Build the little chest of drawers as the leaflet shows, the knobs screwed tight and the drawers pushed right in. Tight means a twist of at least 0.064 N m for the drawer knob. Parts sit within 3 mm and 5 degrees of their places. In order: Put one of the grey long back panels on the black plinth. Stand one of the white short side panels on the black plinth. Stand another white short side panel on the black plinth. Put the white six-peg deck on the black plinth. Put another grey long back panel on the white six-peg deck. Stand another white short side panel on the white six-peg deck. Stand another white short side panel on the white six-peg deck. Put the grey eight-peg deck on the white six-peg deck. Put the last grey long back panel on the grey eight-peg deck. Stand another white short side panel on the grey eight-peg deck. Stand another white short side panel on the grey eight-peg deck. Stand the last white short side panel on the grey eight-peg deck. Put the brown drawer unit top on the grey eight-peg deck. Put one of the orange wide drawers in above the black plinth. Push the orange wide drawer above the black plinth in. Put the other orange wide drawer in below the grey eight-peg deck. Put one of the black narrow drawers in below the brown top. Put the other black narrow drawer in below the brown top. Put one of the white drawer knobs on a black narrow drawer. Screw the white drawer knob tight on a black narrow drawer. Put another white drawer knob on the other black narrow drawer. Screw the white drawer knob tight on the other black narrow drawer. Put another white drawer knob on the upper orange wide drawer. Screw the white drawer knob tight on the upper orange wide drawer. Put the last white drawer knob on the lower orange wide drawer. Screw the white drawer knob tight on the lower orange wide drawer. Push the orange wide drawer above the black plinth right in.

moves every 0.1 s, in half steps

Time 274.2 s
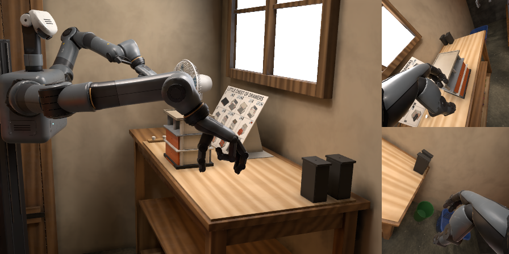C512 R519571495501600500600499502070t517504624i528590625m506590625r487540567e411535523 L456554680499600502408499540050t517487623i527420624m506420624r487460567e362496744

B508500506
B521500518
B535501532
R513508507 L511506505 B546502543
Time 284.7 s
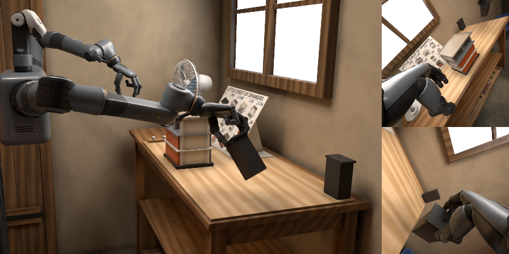C512 R533566555554575460583462541048t517513623i526577625m506577624r486542557e410530517 L430554702499600501401499510050t517487623i527420624m506420624r487460567e321496734

R422512546496502462500
R416512547498502463500
R416514549498500463500
R416514547500498463500
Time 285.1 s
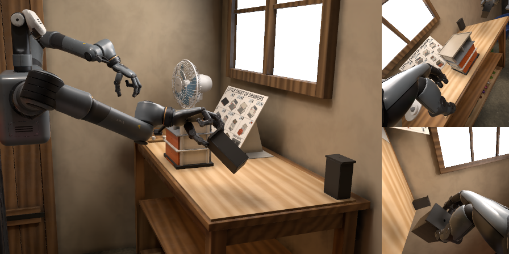C512 R516568566572556459570442542048t517513623i526577625m506577624r486542557e404527514 L430554702499600501401499510050t517487623i527420624m506420624r487460567e321496734

R416512545502498462500
R419512544504498462500
R421514542504496462500
R424514539504494464500e516546501
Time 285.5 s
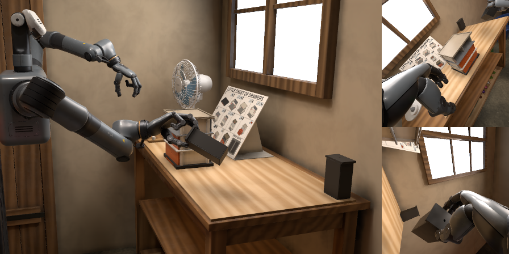C512 R498570576586534463549424542048t517513623i526577625m506577624r486542557e405533513 L430554702499600501401499510050t517487623i527420624m506420624r487460567e321496734

R426514539506492464500
R425512543508490465500
R425514545507488467500t502518498m500491498
R423514553509486467500
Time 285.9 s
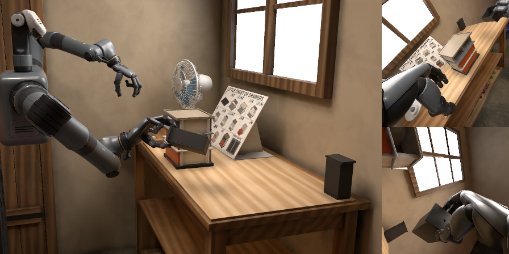C512 R481573586595513472524412541048t517513623i526577625m506577624r486542557e408545514 L430554702499600501401499510050t517487623i527420624m506420624r487460567e321496734

R422514559508484471500
R424510565509482477500
R427508572510478484500e517564526
R432506577511476488500e520560531
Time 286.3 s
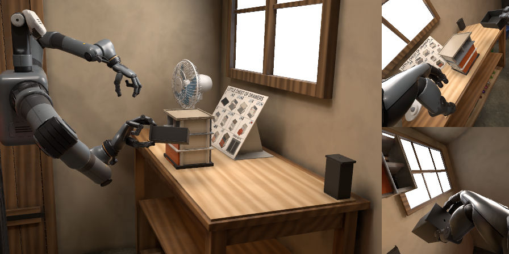C512 R464575601599498487503407536048t517513623i526577625m506577625r486542557e411561518 L430554702499600501401499510050t517487623i527420624m506420624r487460567e321496734

R437504582510476494500e519560535
R442504586511476498500e516564540
R446504588515476499500e518566549
R451504592518476502500e520570560
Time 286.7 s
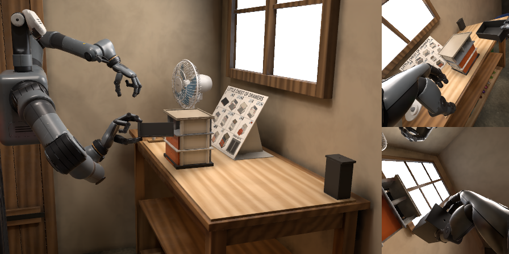C512 R451575620600495505494404526048t517513623i526577625m506577624r486542557e414574526 L430554702499600501401499510050t517487623i527420624m506420624r487460567e321496734

R457504595519478506500e520568568
R460502598521478509500
R463500596521476509500
R465500593521476507500
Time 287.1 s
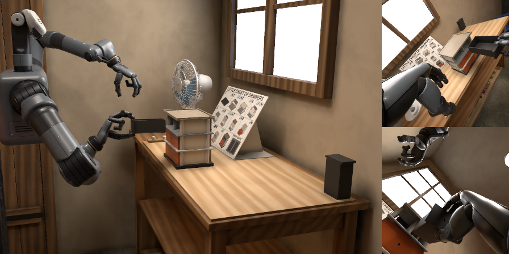C512 R442576642598499522496401510048t517513623i526577625m506577624r486542557e417589542 L430554702499600501401499510050t517487623i527420624m506420624r487460567e321496734

R473500584519480506500
R499502559511488506500
R522500531503494503500e515500526
R522500511
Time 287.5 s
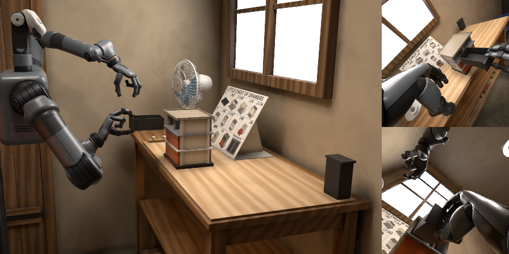C512 R441576656595500531499400501048t517513623i526577625m506577624r486542557e419595554 L430554702499600501401499510050t517487623i527420624m506420624r487460567e321496734

R510500502
R500498500500500500500
R498498500
R502500500
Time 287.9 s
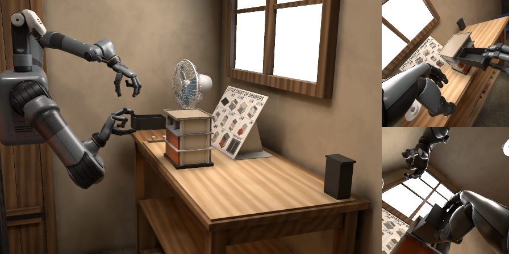C512 R442576656595500531499400501048t517513623i526577625m506577624r486542557e419594554 L430554702499600501401499510050t517487623i527420624m506420624r487460567e321496734

R514500503500500498500
R523498507501502496500
R529498508
R530500511
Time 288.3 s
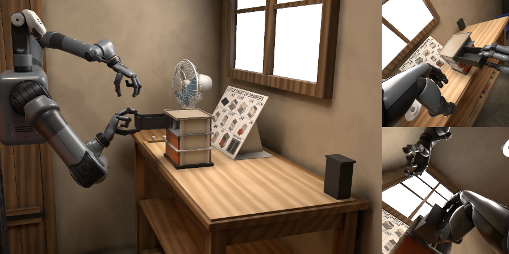C512 R446576657595498530498400500048t517513623i526577625m506577624r486542557e421594555 L430554702499600501401499510050t517487623i527420624m506420624r487460567e321496734

R532500511
R534500512
R542500513
R552502515e517488514
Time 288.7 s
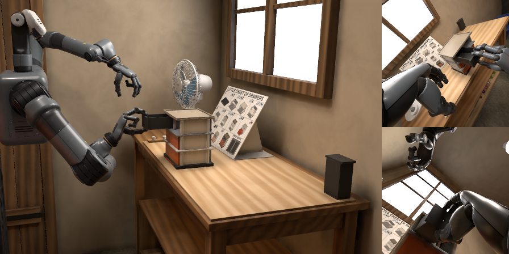C512 R454576660595498530498400500048t517513623i526577625m506577624r486542557e422593557 L430554702499600501401499510050t517487623i527420624m506420624r487460567e321496734

R557500519e519486516
R559500521e517488518
R553500518e515490518
R544500514
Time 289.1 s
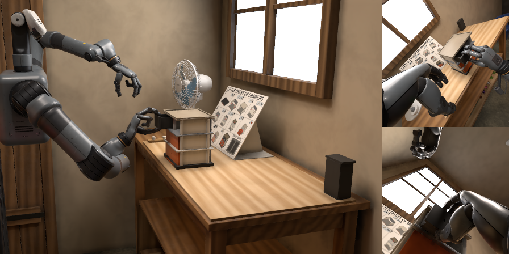C512 R466576664595498530498400500048t517513623i526577625m506577624r486542557e426590561 L430554702499600501401499510050t517487623i527420624m506420624r487460567e321496734

R525500508
hold
hold
hold
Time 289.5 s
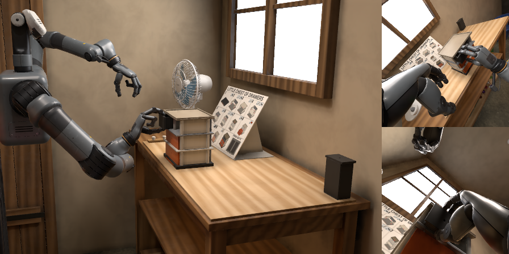C512 R470576665595498530498400500048t517513623i526577625m506577624r486542557e427590562 L430554702499600501401499510050t517487623i527420624m506420624r487460567e321496734

R500500500
hold
hold
R500500500
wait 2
R500500500t500514499i500494500m500493499
R500502500t500505500i500498500m500498500
Rt500499500i500501500m500501500
Rt500499500
